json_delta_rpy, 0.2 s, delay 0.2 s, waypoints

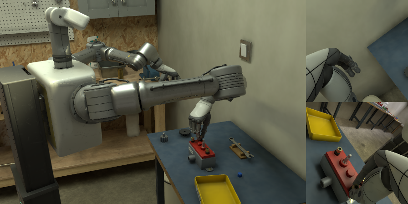R 534 -183 82, 0 1 -100, -98 -20 0, 0, tips 17 39 134, 17 62 136, 7 47 75, -11 43 66. L 606 128 182, 0 0 -100, -95 31 0, 67, tips 12 -9 134, 26 -92 136, 6 -93 136, -11 -44 71. Base. Camera -232 -1016 692, 50 78 -37, 83 -55 -4

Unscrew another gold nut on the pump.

{"right": {"position": {"x": 0.3, "y": -0.7, "z": -0.1}, "rotation": {"roll": -0.5, "pitch": -0.3, "yaw": 53.1}, "grip": 0.01, "thumb": {"thumb_x": 0.8, "thumb_y": 15.1, "thumb_z": -5.2}, "index": {"index_x": 2.9, "index_y": -18.1, "index_z": -6.8}, "middle": {"middle_x": 0.0, "middle_y": 0.0, "middle_z": -3.0}, "ring": {"ring_x": 0.0, "ring_y": 1.0, "ring_z": -3.0}}, "left": {"position": {"x": -0.3, "y": -0.8, "z": 0.3}, "rotation": {"roll": 0.1, "pitch": -0.2, "yaw": 0.8}, "thumb": {"thumb_x": 0.5, "thumb_y": 0.2, "thumb_z": 0.0}, "index": {"index_x": 0.0, "index_y": -0.2, "index_z": 0.0}, "middle": {"middle_x": 0.0, "middle_y": -0.2, "middle_z": 0.0}, "ring": {"ring_x": 0.0, "ring_y": -0.2, "ring_z": -0.3}}}
